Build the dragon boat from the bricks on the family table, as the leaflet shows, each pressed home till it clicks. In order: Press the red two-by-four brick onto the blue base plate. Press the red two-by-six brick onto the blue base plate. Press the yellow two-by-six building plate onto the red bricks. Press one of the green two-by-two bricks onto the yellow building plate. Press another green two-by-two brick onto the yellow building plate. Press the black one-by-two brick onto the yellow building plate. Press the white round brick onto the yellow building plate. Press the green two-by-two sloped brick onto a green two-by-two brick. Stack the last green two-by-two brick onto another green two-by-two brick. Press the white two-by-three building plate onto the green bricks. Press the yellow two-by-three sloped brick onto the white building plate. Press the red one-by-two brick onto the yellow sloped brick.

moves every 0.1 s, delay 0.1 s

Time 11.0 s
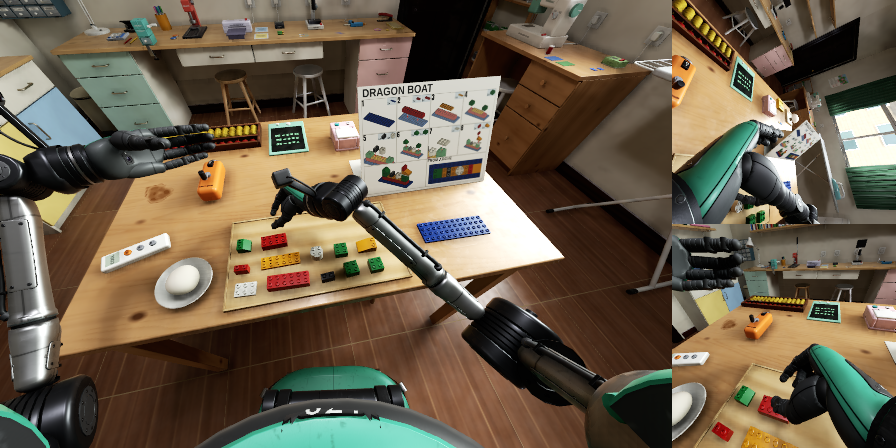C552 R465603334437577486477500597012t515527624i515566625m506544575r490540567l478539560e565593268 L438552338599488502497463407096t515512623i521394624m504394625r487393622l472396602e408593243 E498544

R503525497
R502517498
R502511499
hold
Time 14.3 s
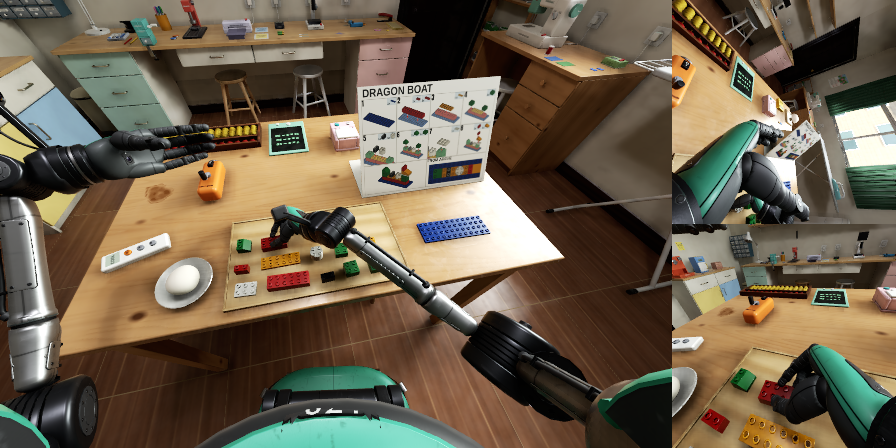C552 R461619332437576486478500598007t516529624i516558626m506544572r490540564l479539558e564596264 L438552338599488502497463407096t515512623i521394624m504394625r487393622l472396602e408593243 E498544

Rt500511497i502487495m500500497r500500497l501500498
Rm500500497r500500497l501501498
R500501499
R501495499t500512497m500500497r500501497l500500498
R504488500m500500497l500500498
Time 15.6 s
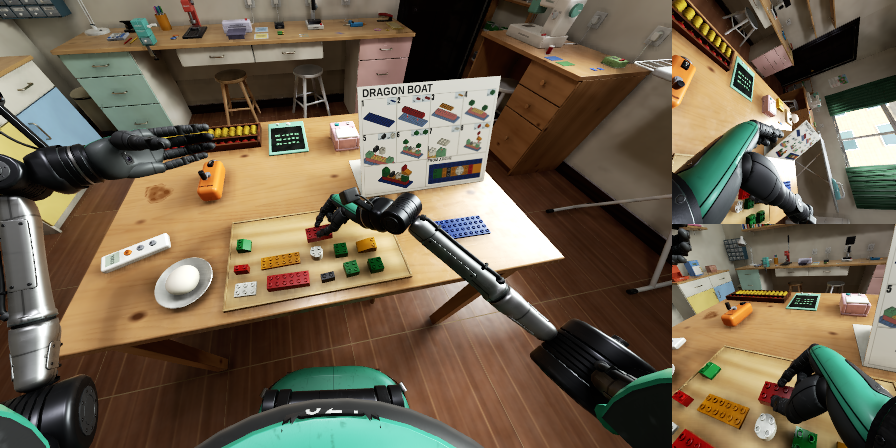C552 R491611334436576487479500598008t515528625i516557625m506544565r490542558l478541553e587590259 L438552338599488502497463407096t515512623i521394624m504394625r487393622l472396602e408593243 E498544

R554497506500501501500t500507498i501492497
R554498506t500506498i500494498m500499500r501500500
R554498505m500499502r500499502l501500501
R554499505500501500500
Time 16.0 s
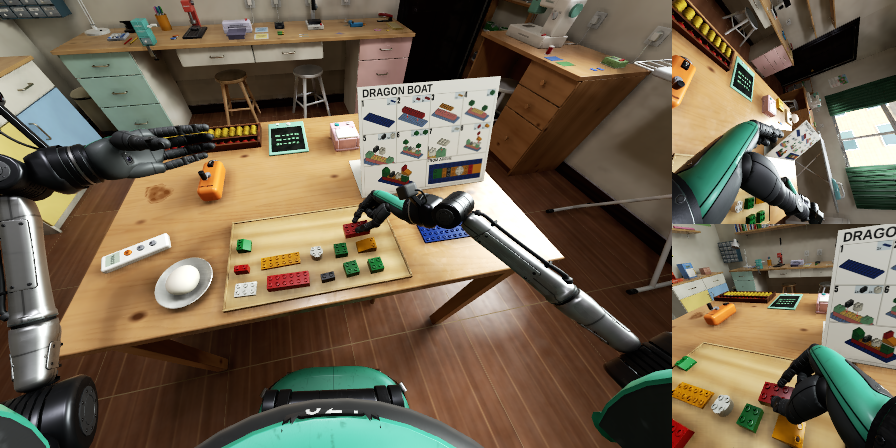C552 R517610337436576488481500598008t515528624i516556626m506545564r490543557l478541552e603581253 L438552338599488502497463407096t515512623i521394624m504394625r487393622l472396602e408593243 E498544

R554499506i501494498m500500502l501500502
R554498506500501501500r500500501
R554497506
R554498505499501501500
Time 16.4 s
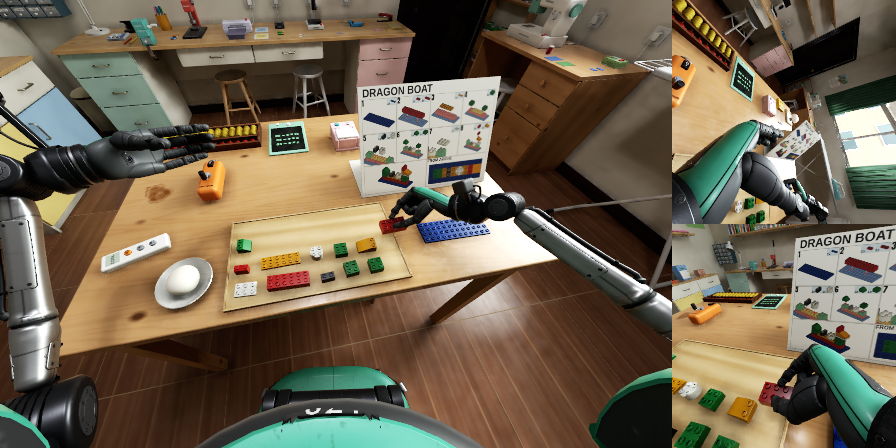C552 R541609340435575489483499599006t515529624i516555625m506544566r490542559l479541554e614571246 L438552338599488502497463407096t515512623i521394624m504394625r487393622l472396602e408593243 E498544

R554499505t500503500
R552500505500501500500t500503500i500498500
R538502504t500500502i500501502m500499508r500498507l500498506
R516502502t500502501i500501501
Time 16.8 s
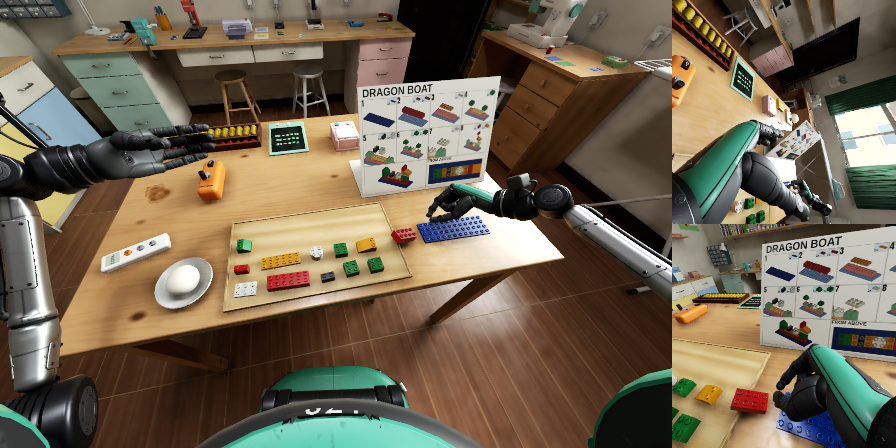C552 R564609342434575490485499599000t515535623i517550624m506544566r490542559l479541554e619565241 L438552338599488502497463407096t515512623i521394624m504394625r487393622l472396602e408593243 E498544

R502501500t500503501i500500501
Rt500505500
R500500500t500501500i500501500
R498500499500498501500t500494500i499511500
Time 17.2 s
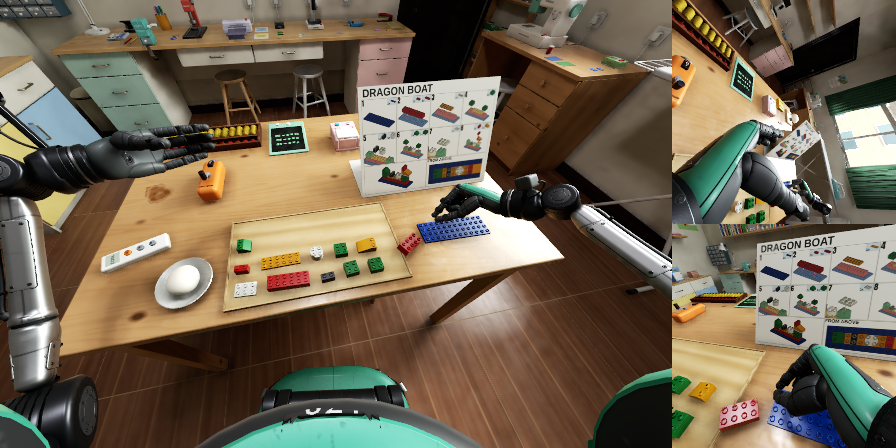C552 R566609342434575490484499599000t515538624i517552626m506543574r490540566l479539560e619565241 L438552338599488502497463407096t515512623i521394624m504394625r487393622l472396602e409593243 E498544

R494501498500494502500t500488500i498518501
R490503496500490502500t500484500i498521500
R486504495499486503500t500484500i499518499
R484504495499485504500i500510499
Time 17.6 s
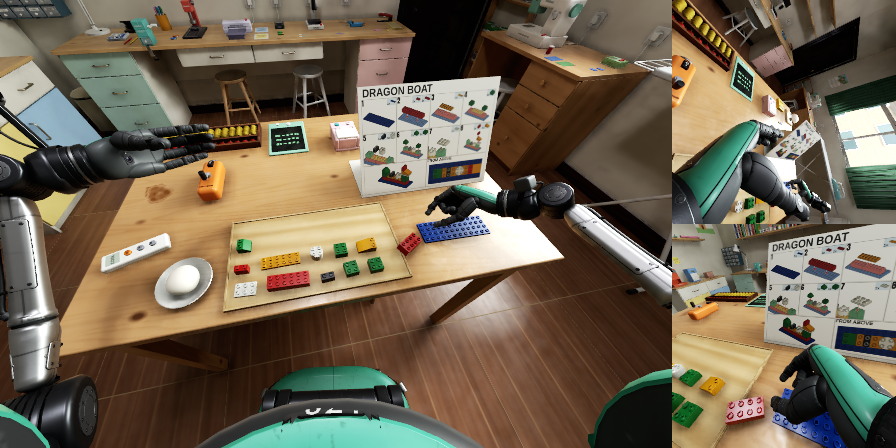C552 R563610340434573483474499596017t515525625i515570626m506543574r490540566l479539560e617568243 L438552338599488502497463407096t515512623i521394624m504394625r487393622l472396602e408593243 E498544

R484504495499485504500
R486504495499486504500
R487503496499488503500
R490502496499491502500
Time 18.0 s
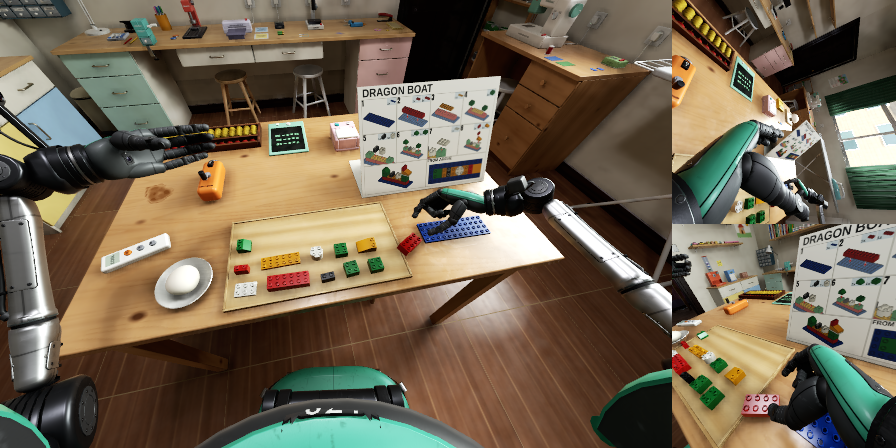C552 R556612338435568467454498589029t515517624i515577625m506543574r490540566l479539560e612574250 L438552338599488502497463407096t515512623i521394624m504394625r487393622l472396602e408593243 E498544

R493502497499495501500
R496501498
R498500499500499500500
hold
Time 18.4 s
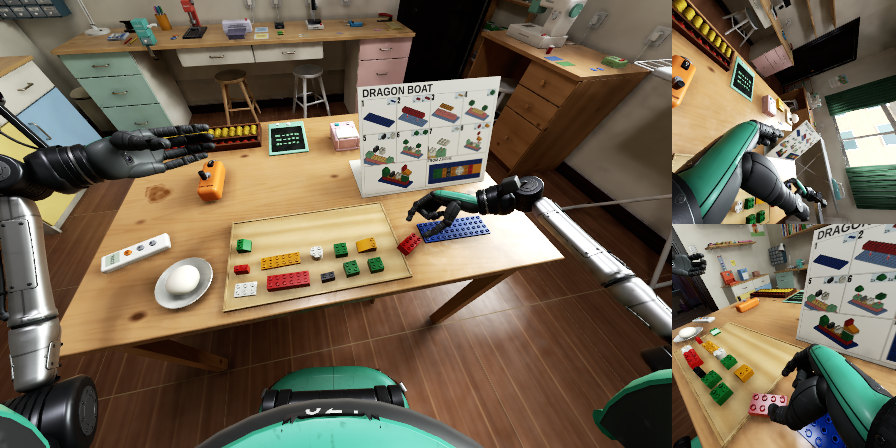C552 R553613337436567462448498585029t515517624i515577625m506543574r490540566l479539560e609575253 L438552338599488502497463407096t515512623i521394624m504394625r487393622l472396602e408593243 E498544

R500500500
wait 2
R499500498500497500500
R498500496499494499500
R497500495499492499500
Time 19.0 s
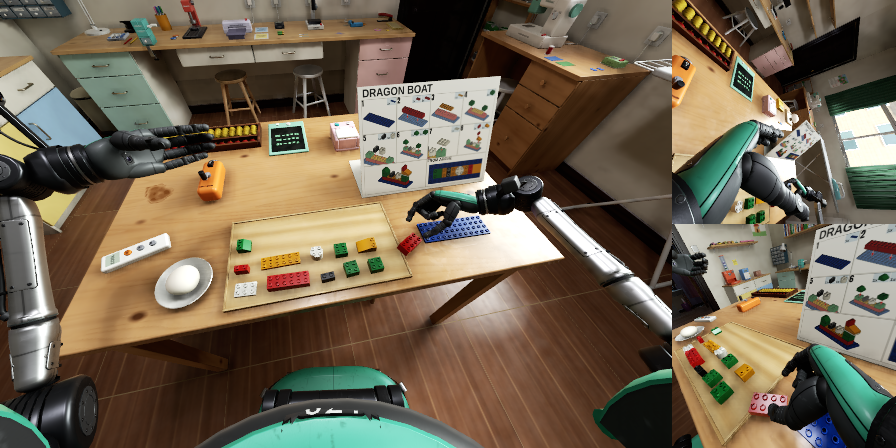C552 R553613336437567461446498584029t515517624i515577625m506543574r490540566l479539560e609575253 L438552338599488502497463407096t515512623i521394624m504394625r487393622l472396602e408593243 E498544

R496501494500491499500
R496502494500490499500
R496502494500490499500
R495504493500487499500
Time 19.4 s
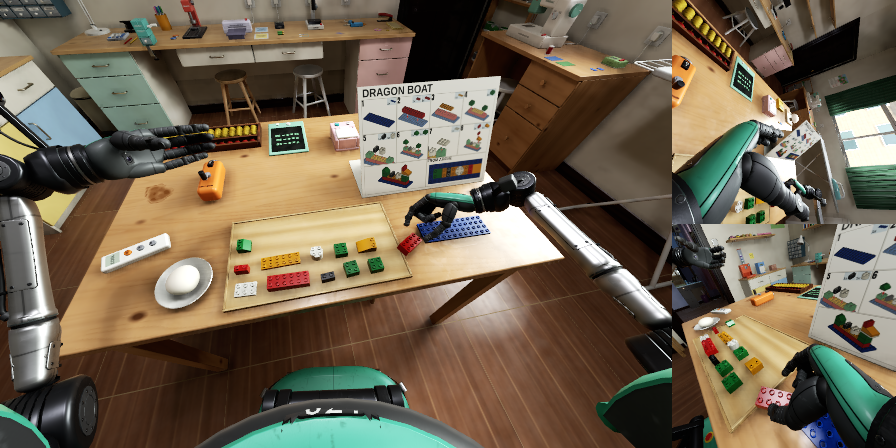C552 R552613334443568454437500577029t515517624i515577625m506543574r490540566l479539560e607575257 L438552338599488502497463407096t515512623i521394624m504394625r487393622l472396602e408593243 E498544

R495508492500484498500
R495511494500489499500
R497513496t500505500i500497500
R499511498500499500500t500507500i500495500
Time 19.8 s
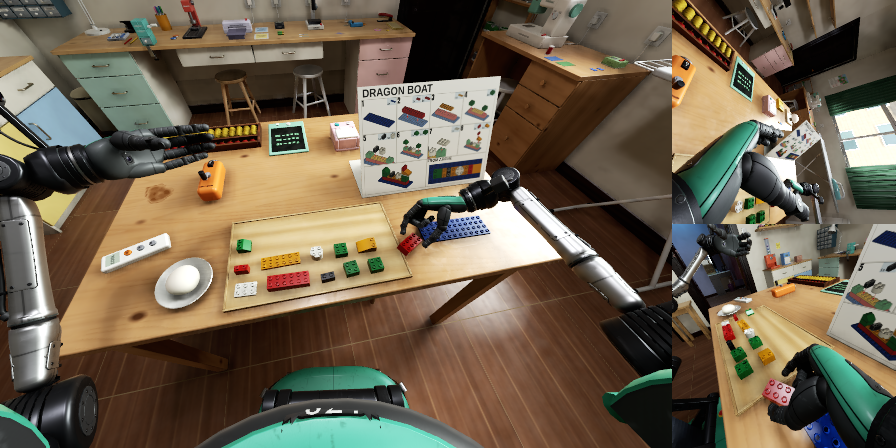C552 R550617330455569443422501563029t515517624i515577625m506543574r490540566l479539560e603576262 L438552338599488502497463407096t515512623i521394624m504394625r487393622l472396602e408593243 E498544

R501507499i500495500
R500503500t500505500i500495500
Rt500504500i500495500
R500500500t500504500i500495500
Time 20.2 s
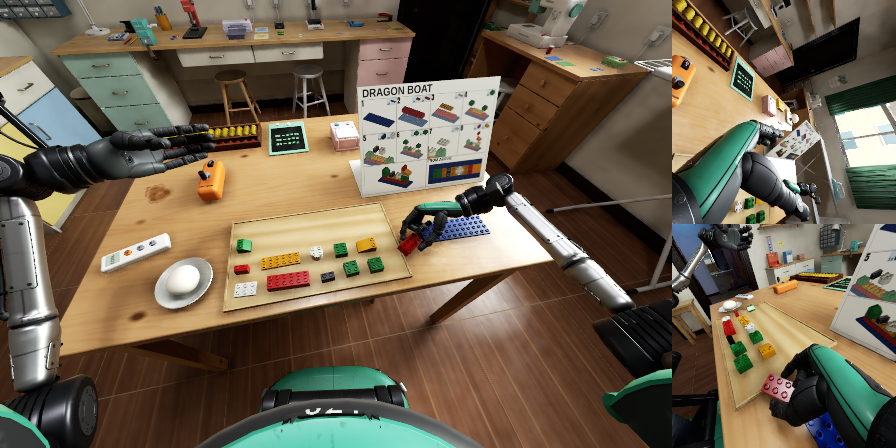C552 R550620330455569442422501562019t515523624i515572625m506543574r490540566l479539560e602577262 L438552338599488502497463407096t515512623i521394624m504394625r487393622l472396602e408593243 E498544

Rt500504500i500495500
Rt500506498i500493498
Rt501519494i502481494m500500497r500500497l500500498
Rm500500498r500500498
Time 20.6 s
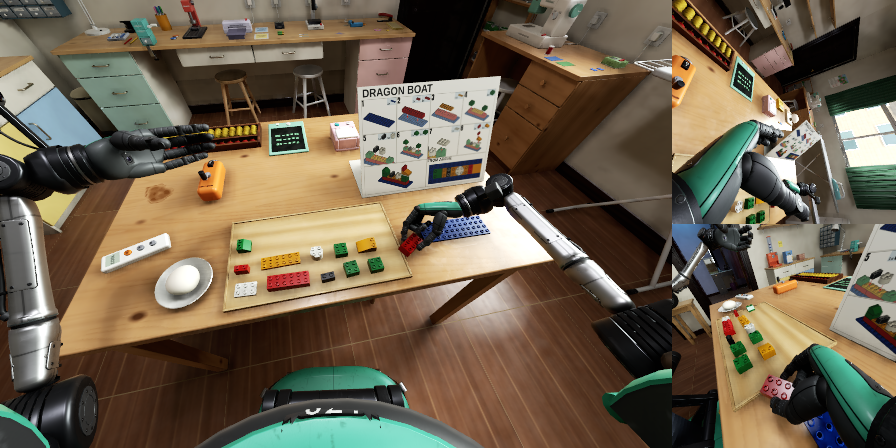C552 R550620330455569443422501562014t516526624i515568625m506543574r490540566l479539560e602577262 L438552338599488502497463407096t515512623i521394624m504394625r487393622l472396602e408593243 E498544

Rt500505500i501496500m500500499r500500499l500500499
Rt499496501i500504501m500500502r500500502l500500501
Rt499495501i500505501l500500502
Rt499494501i500505501
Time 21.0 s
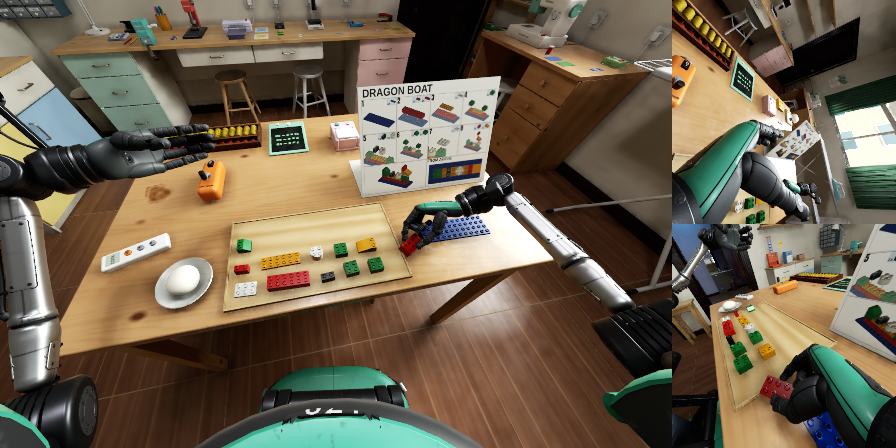C552 R550620330455569443422501562013t517528624i515568625m507543573r490540565l478539559e602577263 L438552338599488502497463407096t515512623i521394624m504394625r487393622l472396602e408593243 E498544

Rt499495500i500504500
Rt499495500i500504500
Rt499496500
Rt499498500
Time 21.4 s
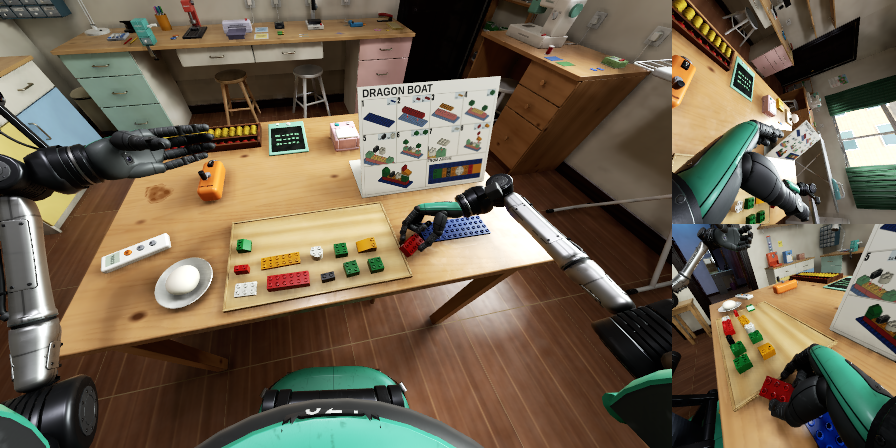C552 R550620330455569443422501562022t516521625i515573626m507543574r490540566l478539560e602577262 L438552338599488502497463407096t515512623i521394624m504394625r487393622l472396602e408593243 E498544

Ri500499500
Rt500501500l501500500
Rt500501500
R500499500
R500498500
R500497500
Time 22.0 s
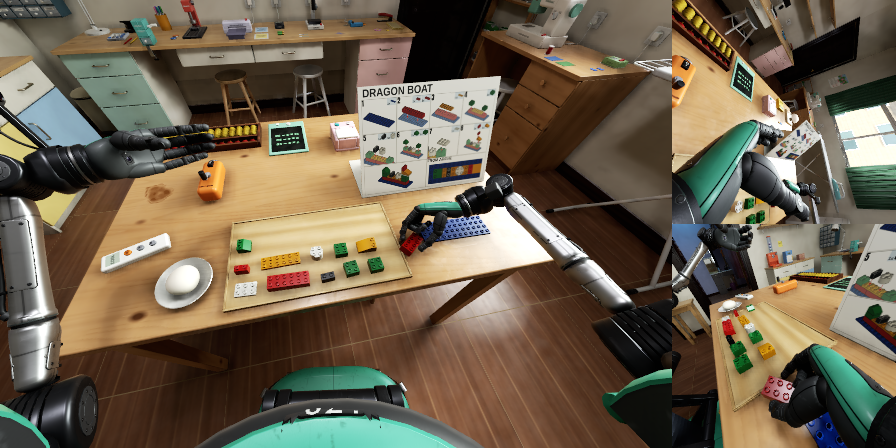C552 R550620330455569443422501562022t515521625i515573626m507543574r490540566l479539560e602577262 L438552338599488502497463407096t515512623i521394624m504394625r487393622l472396602e408593243 E498544

R500493500
R501488500
R504487502500503502500
R507489505501506505500
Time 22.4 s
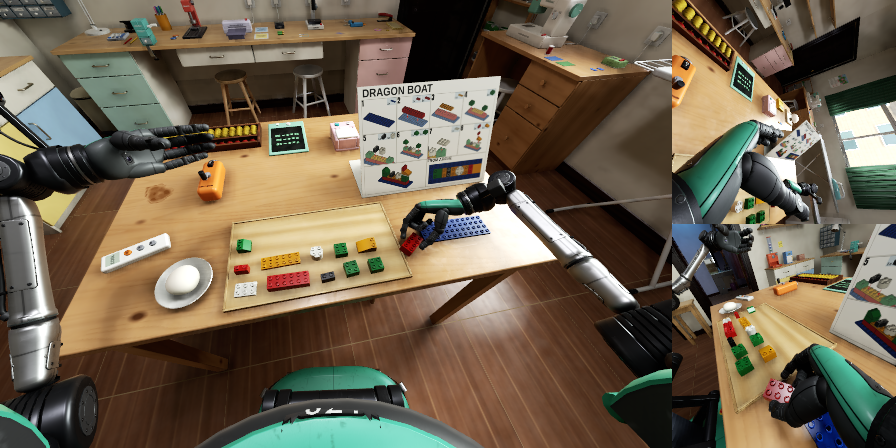C552 R550617330455569443422501562022t515521625i515573626m507543574r490540566l479539560e603577262 L438552338599488502497463407096t515512623i521394624m504394625r487393622l472396602e408593243 E498544

R508493506501507506500
R509497506501506506500t500503500i500496500
R507500505501505504500t500506500i500494500
R505501504500503503500
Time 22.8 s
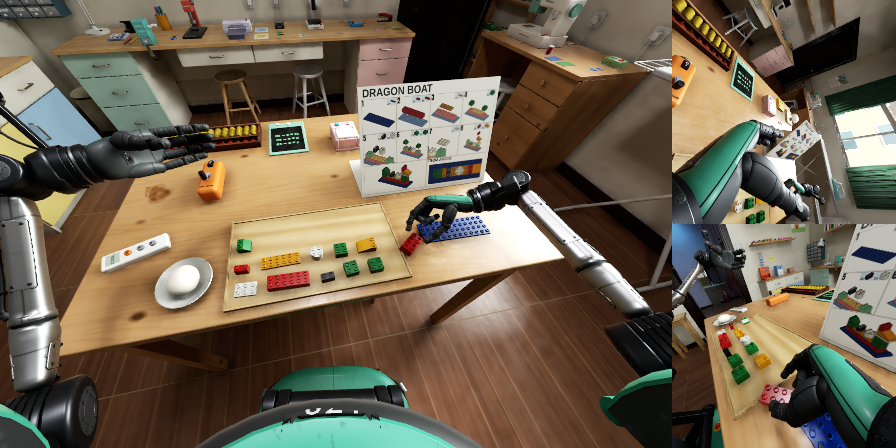C552 R553614332445566448428494569021t515522625i515572626m507543574r490540566l479539560e604577260 L438552338599488502497463407096t515512623i521394624m504394625r487393622l472396602e408593243 E498544

R503500502t500505499i500494499
Rt501513497i502485496m500500497r500500497l500500498
Rt499500500i499500500m499500500r499500500l500500499
Rt499497501i499504501m500500501r500500501l500500501
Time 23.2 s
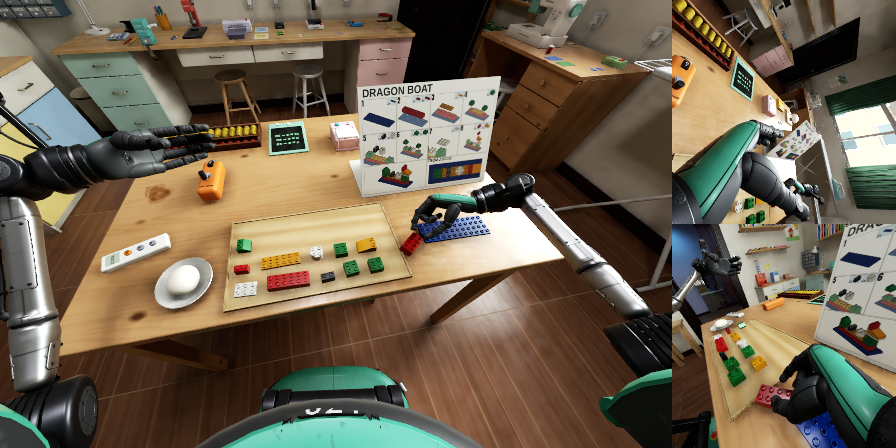C552 R555614334442564450430492571008t516530624i516562625m507543573r490540566l479539559e604577260 L438552338599488502497463407096t515512623i521394624m504394625r487393622l472396602e408593243 E498544

Rl500500501
hold
hold
R494504494502498499500
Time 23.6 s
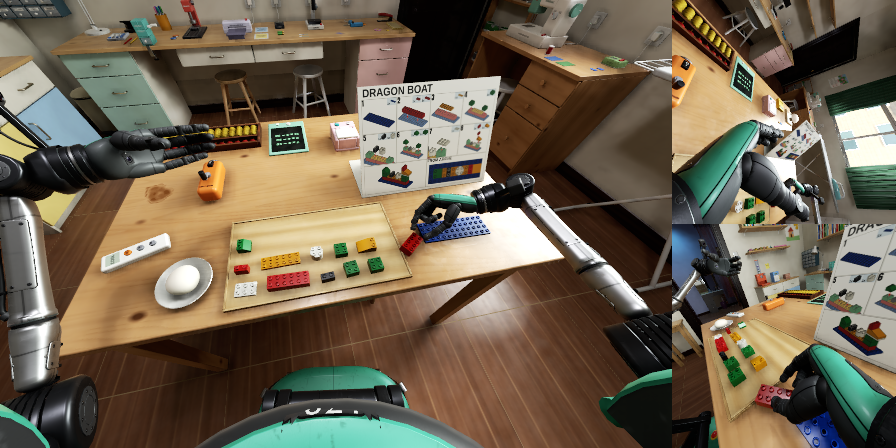C552 R555614334442564450430492571012t515527625i515566626m507543574r490540566l479539560e604577260 L438552338599488502497463407096t515512623i521394624m504394625r487393622l472396602e408593243 E498544

R489509489503496498500
R491511491503496498500
R495511496e500501499
R498509498
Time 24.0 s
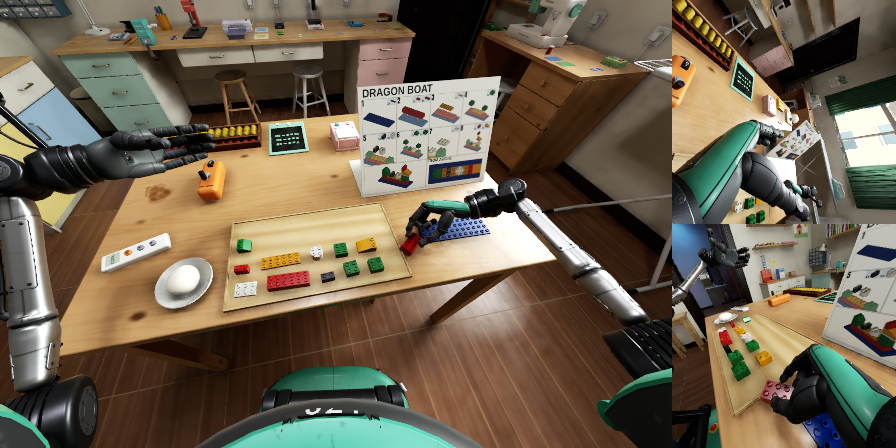C552 R552617331446567449427491567013t515527625i515566626m507543574r490540566l479539560e604578258 L438552338599488502497463407096t515512623i521394624m504394625r487393622l472396602e408593243 E498544

R500505500
R500503500
hold
hold
Rt499506499i500495499r500500499
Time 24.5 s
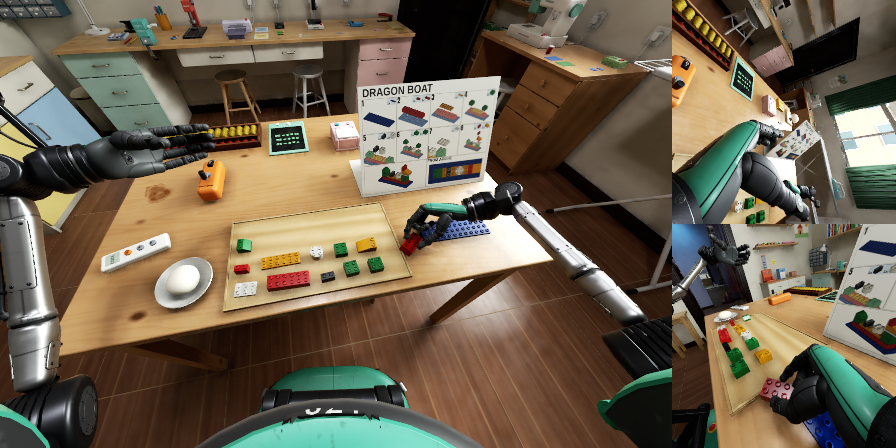C552 R551620330446567450426491567013t516527625i515566626m507543574r490540566l479539560e604578259 L438552338599488502497463407096t515512623i521394624m504394625r487393622l472396602e408593243 E498544

Rt500509498i501492498m500500497r500500497l500500498
Rl501500497
Rm500500497r500500497
Rm500500497r500500497l501501497
Rm500500497
hold
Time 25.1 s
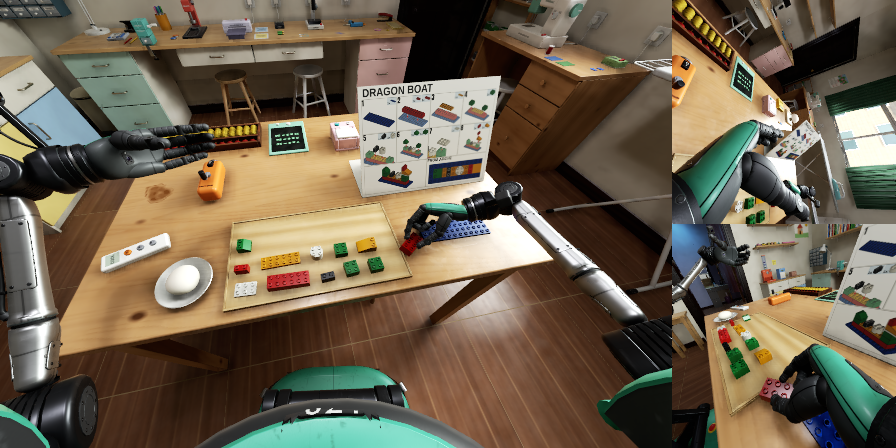C552 R551620330446567450426491567010t517529624i516565625m507543571r490540563l479539557e604578259 L438552338599488502497463407096t515512623i521394624m504394625r487393622l472396602e408593243 E498544

R500501499m500500498r500501498l500501499
hold
R500501499
R500501499
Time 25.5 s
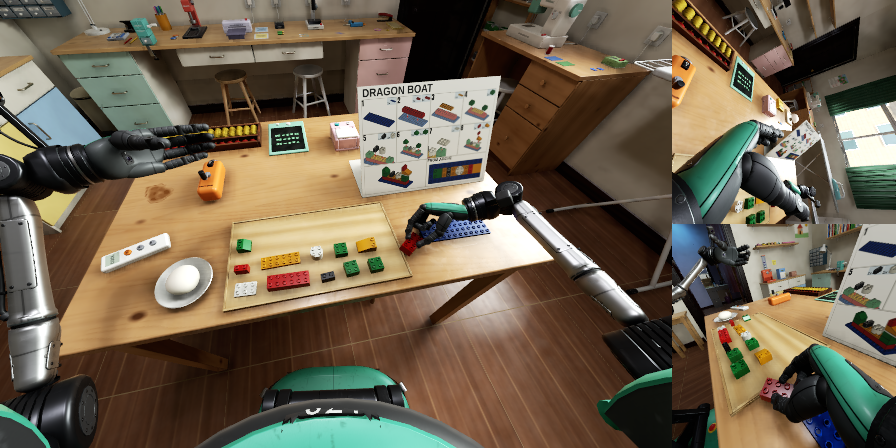C552 R551619330446567450426491567006t517532624i516562625m507544568r490541560l479541555e604578258 L438552338599488502497463407096t515512623i521394624m504394625r487393622l472396602e408593243 E498544

hold
hold
R500500499
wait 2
Ri500495499
hold
Rt500504499
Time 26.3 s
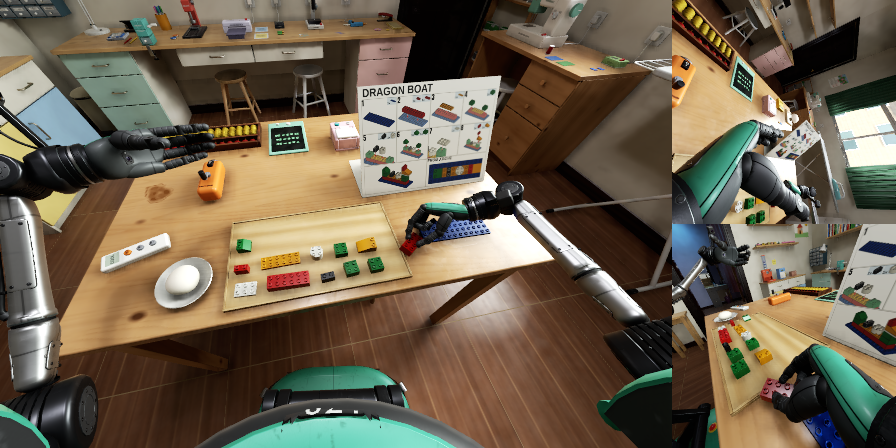C552 R551619330446567450426491567006t516532624i515563625m507543568r490541560l479541554e604578258 L438552338599488502497463407096t515512623i521394624m504394625r487393622l472396602e408593243 E498544

Rt500505499
hold
R500500500t500506498i501493498m500501499l500500499
R500499500t500507498i501492498m500501498r499501498
R499498500m500501498l500500498
R500497500t500504499i501496499m500500498
R500496500t500503500m500500499
R500493500i500497499m500500501l500500501
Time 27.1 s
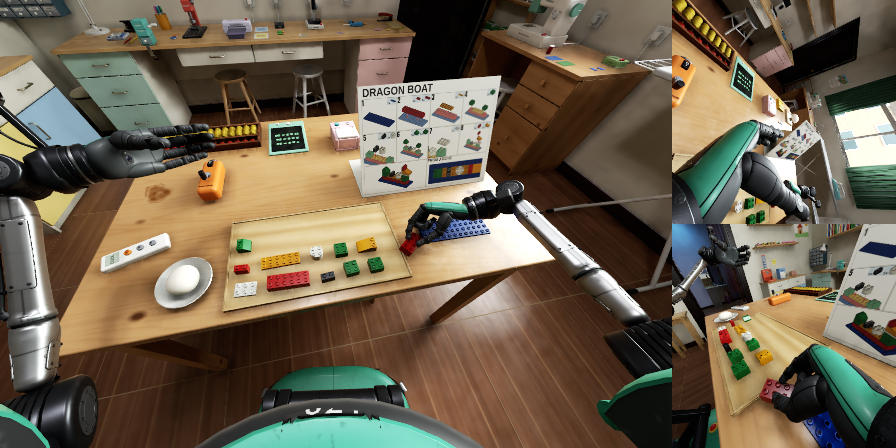C552 R551618330446567449426491567006t516532624i515562625m507545565r490542558l478541553e604578258 L438552338599488502497463407096t515512623i521394624m504394625r487393622l472396602e408593243 E498544

R500490500r500500501
R500493499t500503499
R500497499
hold
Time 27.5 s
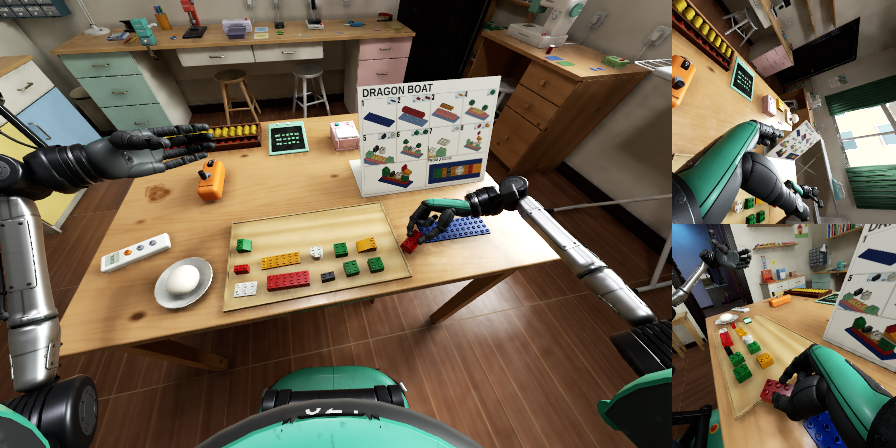C552 R551616330446567450426491567006t516532624i515562625m507545566r490542559l478541553e605577258 L438552338599488502497463407096t515512623i521394624m504394625r487393622l472396602e408593243 E498544

hold
hold
R504496503
R509493505500501500500
R512494506500505499500
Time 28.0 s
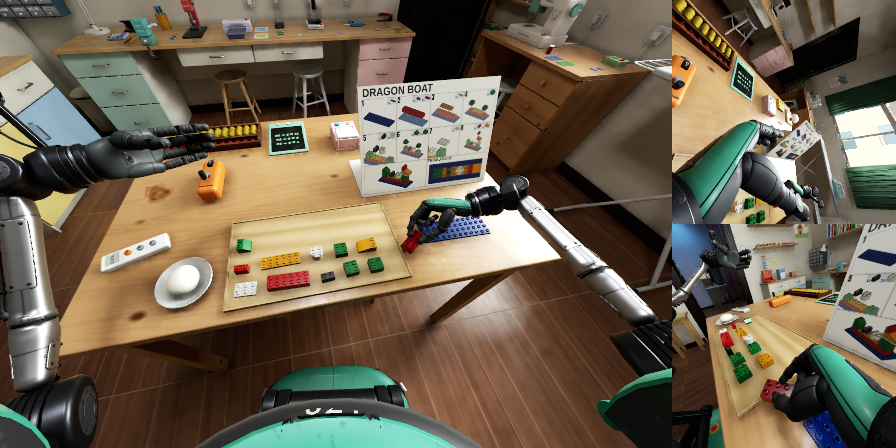C552 R551615330446567449426491567006t516532624i515562625m507545566r490542559l478541554e605577258 L438552338599488502497463407096t515512623i521394624m504394625r487393622l472396602e408593243 E498544

R513497506499509498500
R515498506499513498500
R517498507500515497500
R517499507499516497500
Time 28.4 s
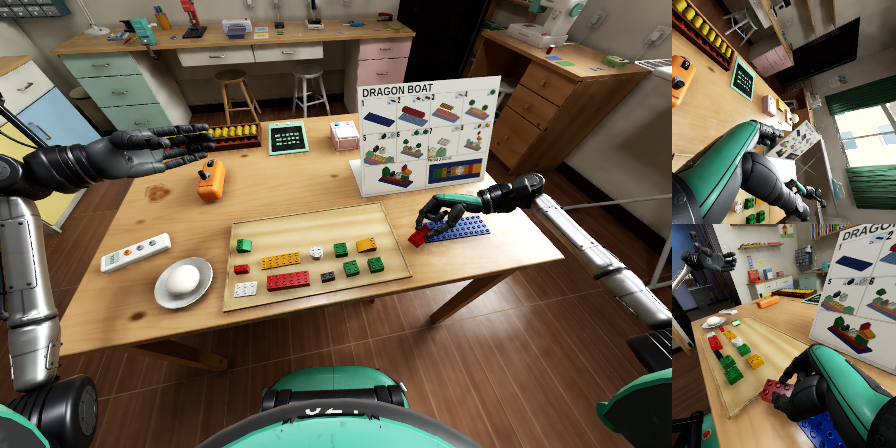C552 R557613333442568456435494576006t516532624i515562625m507545566r490542559l478541554e608575255 L438552338599488502497463407096t515512623i521394624m504394625r487393622l472396602e408593243 E498544

R517500508499516497500
R518500508499516497500
R518500508498516497500
R517501507498516497500
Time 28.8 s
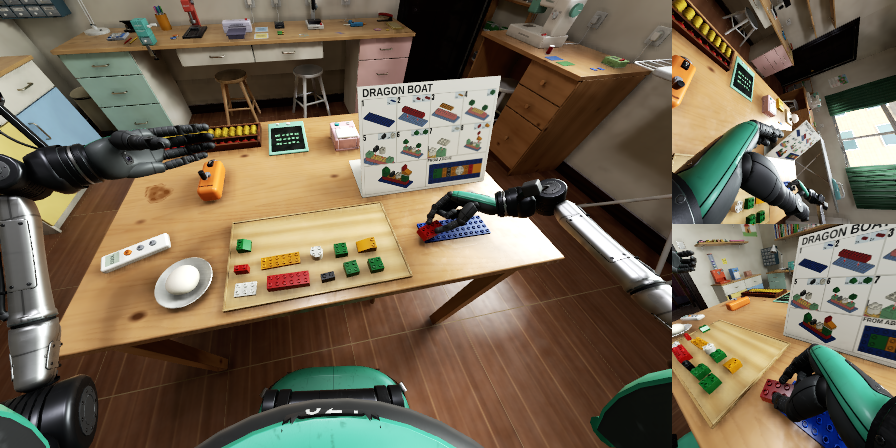C552 R564613337436570468452497588006t515532624i515562625m507545566r490542559l478541554e613572248 L438552338599488502497463407096t515512623i521394624m504394625r487393622l472396602e408593243 E498544

R516501507498516497500e511488488
R514501506498514498500
R511502505499511499500
R508503504500507499500
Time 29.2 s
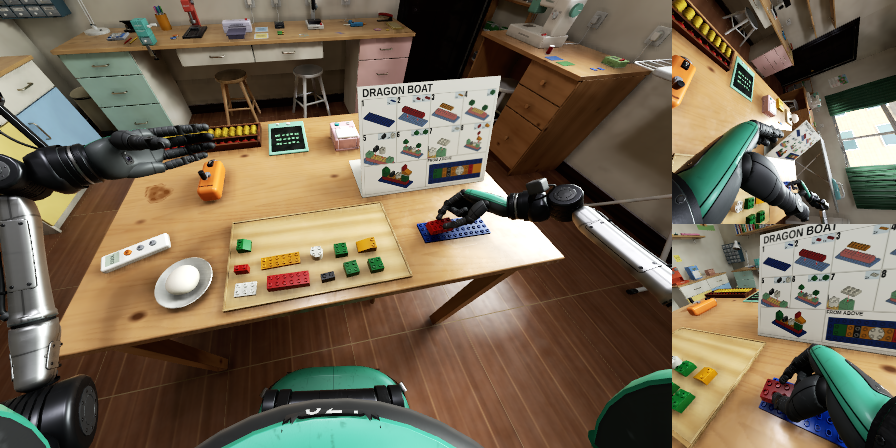C552 R572614341433572482477502597006t515532624i515562625m507545566r490542559l478541554e617568244 L438552338599488502497463407096t515512623i521394624m504394625r487393622l472396602e408593243 E498544

R506504503500503499500
R504504502
R501503501
hold
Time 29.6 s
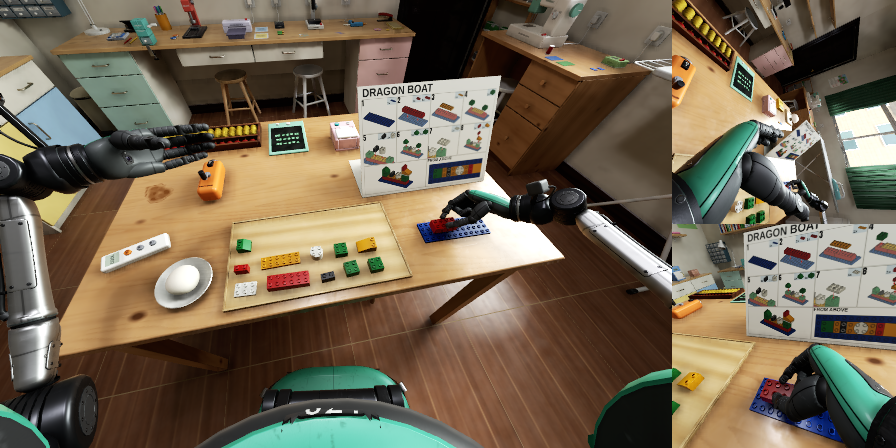C552 R575615343433573487483503599006t515532624i515562625m507545566r490542559l478541554e617568243 L438552338599488502497463407096t515512623i521394624m504394625r487393622l472396602e408593243 E498544

hold
hold
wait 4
R497500499499501500500
R494500499
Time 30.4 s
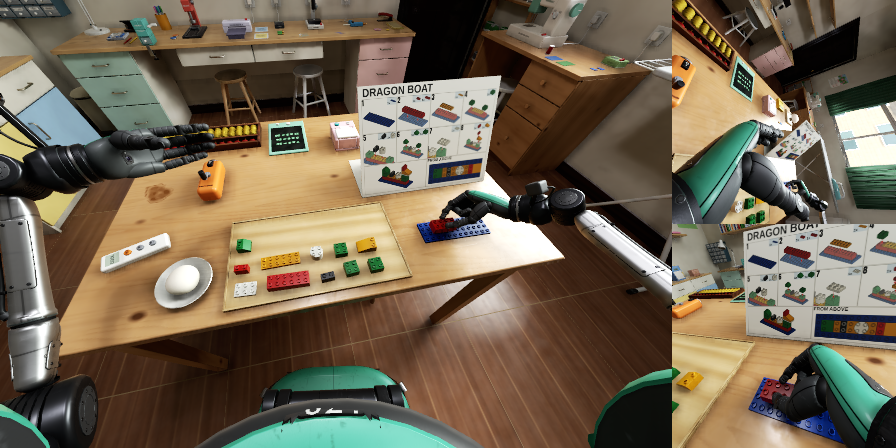C552 R574616343433573487483503599006t515532624i515562625m507545566r490542559l478541554e617568243 L438552338599488502497463407096t515512623i521394624m504394625r487393622l472396602e408593243 E498544

R495501499500501499500
R497501500
hold
hold
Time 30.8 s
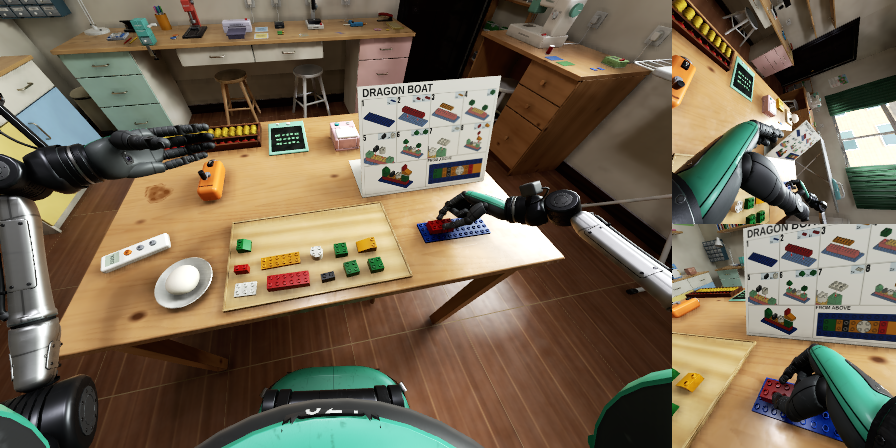C552 R572616342433573487484503599006t515532624i515562625m507545566r490542559l478541554e617568242 L438552338599488502497463407096t515512623i521394624m504394625r487393622l472396602e408593243 E498544

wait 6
R500500499500499501500
R500501499
hold
R501502500
